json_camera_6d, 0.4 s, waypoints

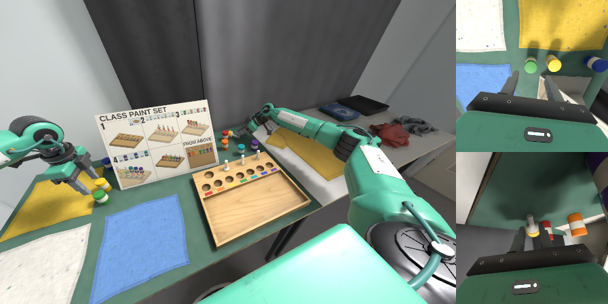R 64 -111 866, -69 41 59, -24 64 -73, 29. L -467 106 514, 0 74 67, -22 -65 72, 56. Base. Camera 532, 0 -75 -66
{"right": {"position": [0.064, -0.111, 0.866], "rotation": [0.679, 0.646, 0.348, -0.240, 0.644, -0.726], "gripper": 0.029}, "left": {"position": [-0.467, 0.106, 0.514], "rotation": [-0.974, 0.151, -0.166, -0.225, -0.653, 0.723], "gripper": 0.056}, "base": [0.000, 0.000, 0.000]}

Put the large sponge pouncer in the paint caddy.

{"right": {"position": [0.049, -0.097, 0.883], "rotation": [0.677, 0.651, 0.343, -0.254, 0.644, -0.721], "gripper": 0.023}, "left": {"position": [-0.467, 0.106, 0.514], "rotation": [-0.975, 0.150, -0.164, -0.223, -0.654, 0.723], "gripper": 0.056}, "base": [0.000, 0.000, 0.000]}
